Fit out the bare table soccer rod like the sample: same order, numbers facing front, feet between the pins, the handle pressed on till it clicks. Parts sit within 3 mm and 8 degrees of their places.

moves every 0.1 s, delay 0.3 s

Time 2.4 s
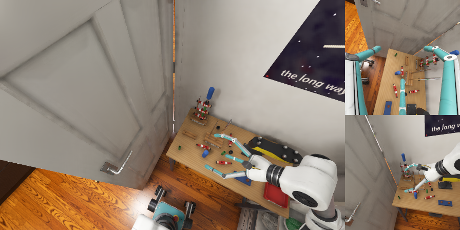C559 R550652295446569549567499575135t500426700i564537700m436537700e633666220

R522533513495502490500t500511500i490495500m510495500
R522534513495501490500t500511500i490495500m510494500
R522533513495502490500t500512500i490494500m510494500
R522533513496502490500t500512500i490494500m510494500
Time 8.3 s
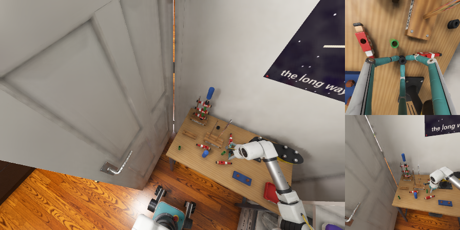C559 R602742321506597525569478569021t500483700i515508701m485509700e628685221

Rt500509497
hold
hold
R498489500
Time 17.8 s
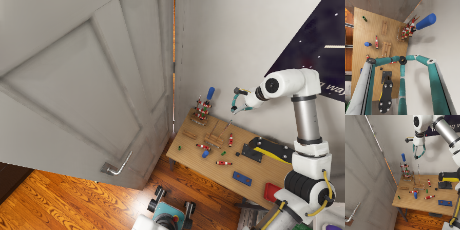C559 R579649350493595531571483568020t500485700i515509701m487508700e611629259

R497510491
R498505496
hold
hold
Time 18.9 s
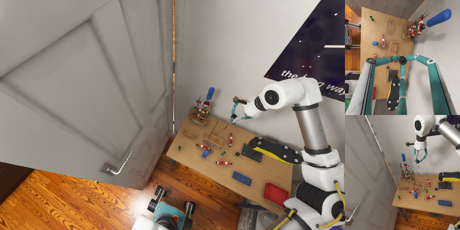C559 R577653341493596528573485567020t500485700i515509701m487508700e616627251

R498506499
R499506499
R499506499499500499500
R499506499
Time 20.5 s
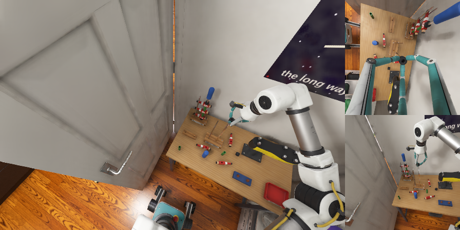C559 R577661341494596527573486567020t500485700i515509701m487508700e617631251

R498521499501500499500
R498537499504500496500
R496548498508501493500
R495558497512501489500
R495564496513502488500t500500499i496497498m503499499
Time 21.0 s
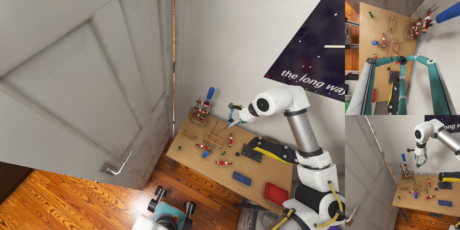C559 R577665341495596527573485567020t500485700i515509701m486508700e618633250

R496566497510501490500i493495497m505498498
R497566498507501494500t500501499i492493496m508498497
R497567499t500504499i490492496m511497496e508528489
R498567499t500506499i490491496m513497496
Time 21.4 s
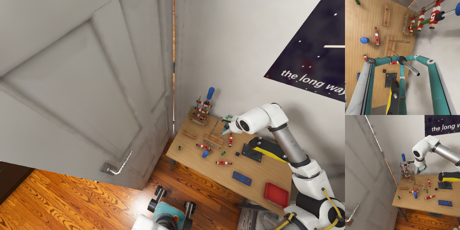C559 R577684341506592539571468563021t500483700i515509701m486507700e623641245

R498566499t500507500i490492496
R498564499
R498558500
R498552500
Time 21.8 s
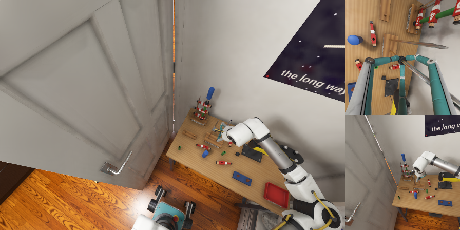C559 R577706341510590543570463561020t500483699i515508700m487508700e626650242

R498544500
R498536500t500502498i493497498m503497499
R498527500t500503498i490495497m505496499
R498519500t500503497i488494496m507495498
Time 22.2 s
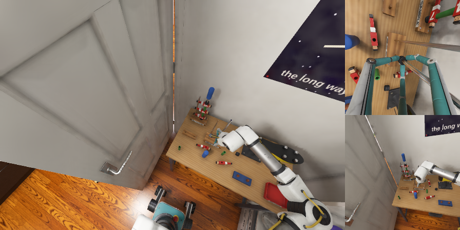C559 R577726341510590543570464561020t500483701i515508701m487508700e626659241

R499511499t500505498i489493496m509495498
R499505499t500506498i490492496m511496497
Rt500507500i490491496m513497496
hold
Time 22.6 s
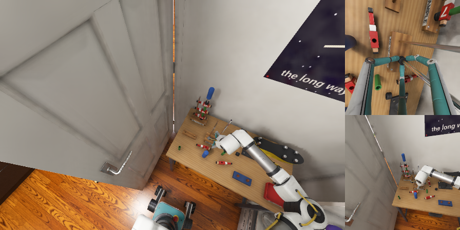C559 R577735341510590543570463561021t500483699i514509700m485507700e626664241

hold
Rt500501500i496497498m504499499
Ri498498499m502499499
Rt500500499i499500500m500499500
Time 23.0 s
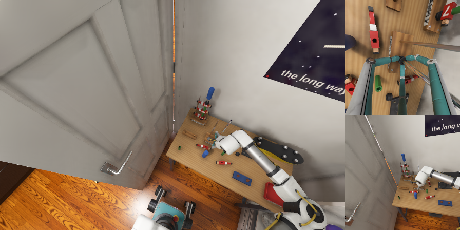C559 R577736341510590543570463561020t500484700i515509701m486508700e626664241

R499498500t500499500i501500500m499500500
R499497500t500499500i501500500m499501500
Rt500498501i502501500m499502500
R498496500t500497500i502501500m498502500
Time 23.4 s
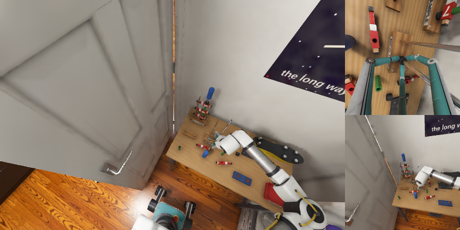C559 R577736341510590543570463561023t500483700i516510701m485508701e626664241

R496492497500501501500t500492499i506503499m493504499
R491485492501502503500t500493499i506503499m493504499
R487478485501505506500m495503499
R483475478502509510500i502501499
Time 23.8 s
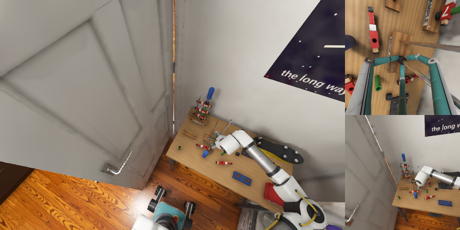C559 R577735341510590543570463561028t500480700i518511701m483510701e626664241

R484475473502513512500
R488478471502516514500
R497480473501518514500
R508482477500520513500
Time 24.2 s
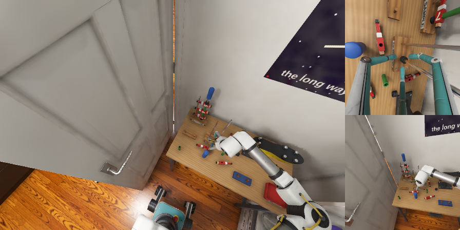C559 R573729336506590544577468555041t500473699i523514700m477513699e627663238

R521485483499522511500e509494472
R533487490499523509500
R542489498498523507500
R547492506498523505500
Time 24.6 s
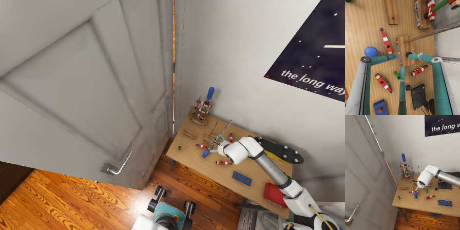C559 R573722327501590544591481537041t500473699i523514699m477513699e631662230

R547495514497523505500
R544498521497523505500
R538504525497523504500
R531511527497522503500
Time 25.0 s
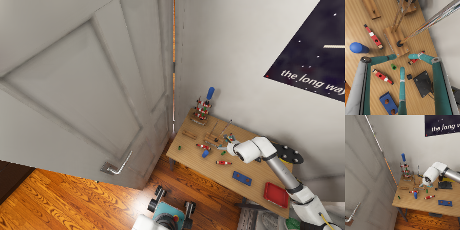C559 R587720327505591541599489512041t500473699i523514699m477513699e633660224

R522519525497519502500
R514525521497516501500
R508527515498512500500
R504525510499508499500
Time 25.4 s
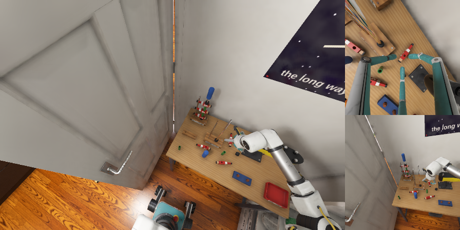C559 R600722335510593536599494487041t500473699i523514699m477513699e631661228

R502518505
R500510502500502499500
hold
hold
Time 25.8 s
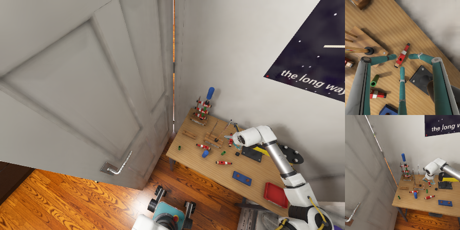C559 R603731340514594531596495474041t500473699i523514699m477513699e629664235

hold
R501506499500501500500
R502513498500502500500
R503518498
R502517498
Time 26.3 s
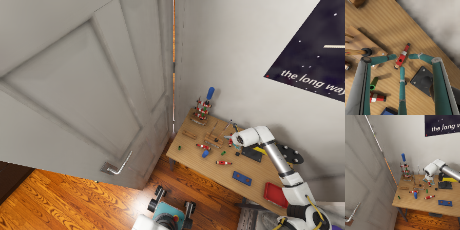C559 R604733341515594531596494473041t500473699i523514699m477513699e628665236

R500515499
R499511499
R499507500
hold
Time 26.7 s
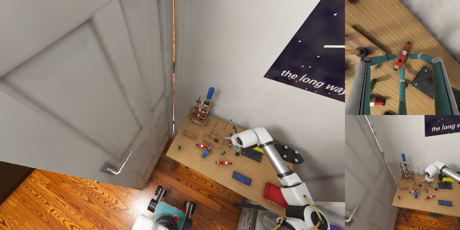C559 R605738340515594531596494471041t500473699i523514699m477513699e628667235

hold
hold
hold
Rt500504501i495497500m505497500
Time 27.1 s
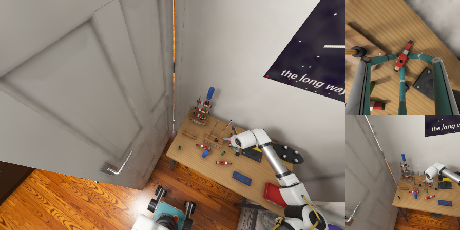C559 R605741340515594531596494471041t500473699i523514699m477513699e628668235

R499498499
Rt500505500m505497500
Rt500506500i496497500m504498500
Rt500506499
Rt500505500m502499500
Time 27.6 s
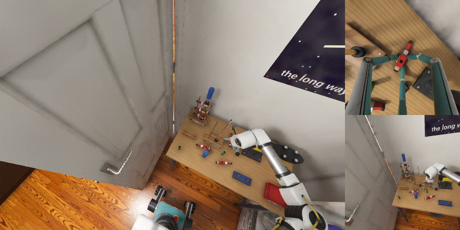C559 R605741340515594531596494471032t500477700i519511699m481511699e628668235

Rt500506499i498498500m502499500
Rt500507499i496498500m503498500
Rt500508498i495497499m504496499
Ri494495499m505494499
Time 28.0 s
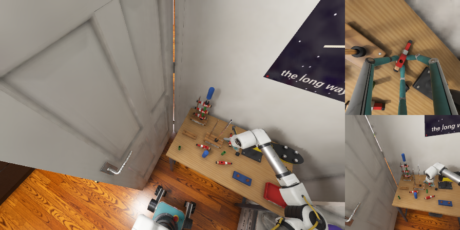C559 R605741340515594531596494471025t500482700i517510700m483510700e628668235

Rt500507498i495494498m505493498
Ri495492497m505492497
Rt500508497i497492497m504491497
hold
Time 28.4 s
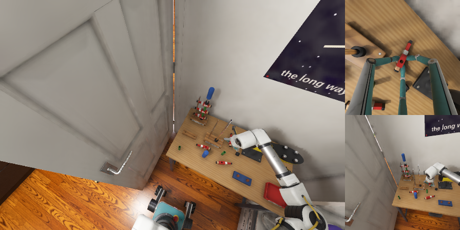C559 R605741340515594531596494471022t500484700i515510700m484510700e628668235

R499493500
R498483500500498500500e501492501
R498468500499495500500
R497455500498490500500
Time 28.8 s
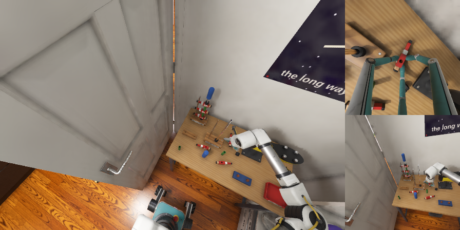C559 R605741340515594531596494471022t500483700i515508699m485508699e628668235

R496444501498486501500
R495437501498482501500
R494434502498480501500
R493432502497478501500
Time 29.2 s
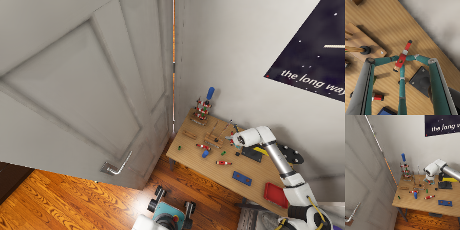C559 R604731340513594531597494478022t500483700i515508699m485508699e628664235

R491433502497477500500
R490433503498477500500
R488435503499477500500
R485435503499477500500
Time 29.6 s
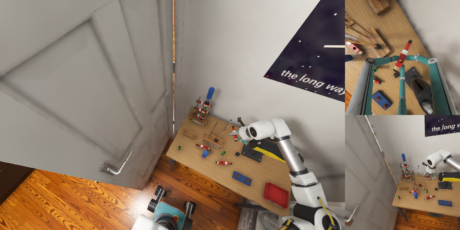C559 R602710341505595530600495501022t500483700i515508699m485508699e628657236

R483436503499476500500
R481435503500476500500
R480436503501477500500e488472517
R478436502502477500500
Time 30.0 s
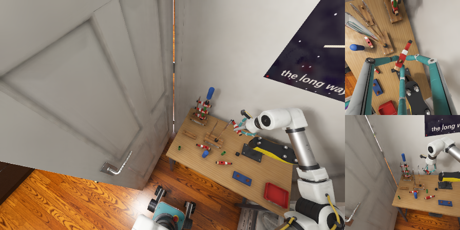C559 R598688342497596529596495527022t500483700i515508699m485508699e626649240

R478438502502477500500
R477440501502477501500
R477447501502477501500
R477454500503477501500
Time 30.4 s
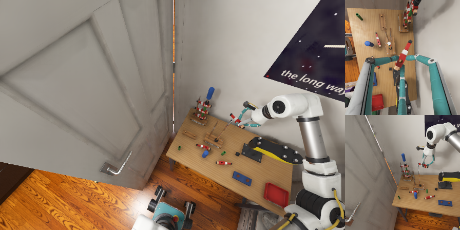C559 R591667343489595528585495552022t500483700i515508699m485508699e622640246

R479467500503478501500
R481481499502479501500
R484494499501482501500
R487506498501484501500
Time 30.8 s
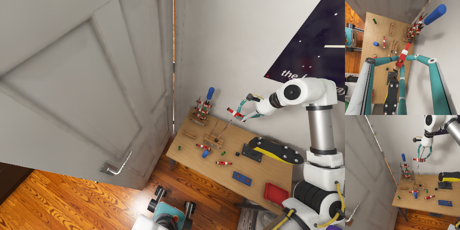C559 R584650343480594526569494573022t500483700i515508699m485508699e617631251

R490513498501488501500
R493517499500491500500
R495515499
hold
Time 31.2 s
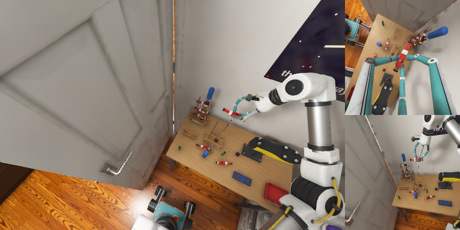C559 R579649342474594523552493585022t500483700i515508699m485508699e615631254

hold
hold
hold
hold
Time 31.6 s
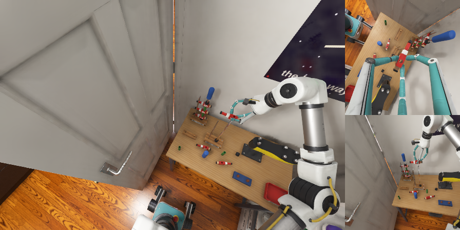C559 R577654342473594521547494588022t500483700i515508699m485508699e616634254

hold
R499500499
R499502500498499501500
R499504501
R499505501497499501500
R498506501
R498505500498500500500
